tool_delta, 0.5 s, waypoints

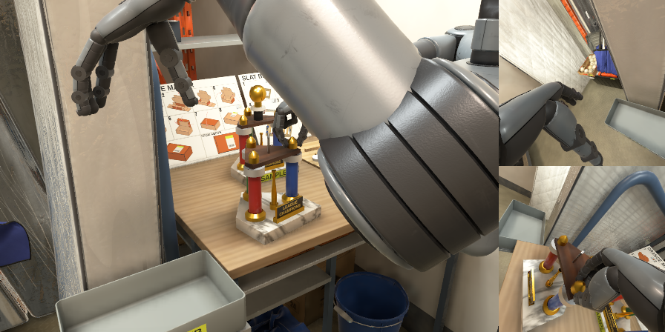R 97 311 919, -3 100 -2, -100 -3 6, 16, tips 13 28 124, 25 62 125, 6 59 125, -14 43 56. L -137 101 480, 1 100 1, 100 -1 1, 96, tips 17 13 122, 29 -106 123, 6 -107 125, -18 -107 121. Base. Camera 509, -1 38 93, 100 3 0

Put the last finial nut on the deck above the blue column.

R505499501497496618485t506514497i499494498m500495498r500500500 L497500500500500500500 B500500500
